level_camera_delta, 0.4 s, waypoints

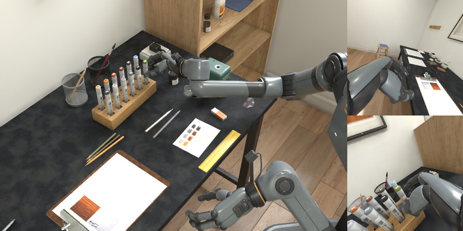R -96 962 1148, -86 50 -7, -8 0 100, 27, tips 16 25 124, 25 68 124, 6 68 125, -13 40 66. L 61 899 539, -72 57 39, 48 1 88, 40, tips 17 -18 123, 26 -75 124, 6 -75 124, -13 -40 66. Camera 1075, 0 72 69, 100 0 0

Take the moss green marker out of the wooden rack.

R500501501500500500491t500506500i500496500m500494500r500500500 L500500500t500499500i500500500m500500500r500500500
